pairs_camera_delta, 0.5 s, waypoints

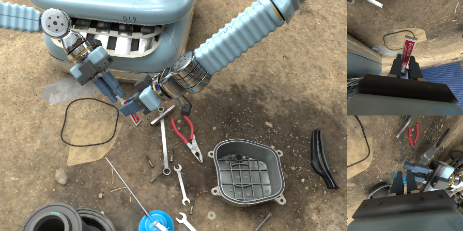R -149 -54 841, 60 75 29, 80 -54 -26, 13. L -120 -23 851, -71 32 62, -34 61 -71, 22. Camera 844, 0 -55 -84

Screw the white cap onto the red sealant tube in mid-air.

R: position x=+1 y=-1 z=+1 rotation rx=+39.3 ry=+48.7 rz=+18.8 grip=-2 | L: position x=+0 y=-1 z=+0 rotation rx=-6.0 ry=-7.8 rz=-3.0 grip=-2
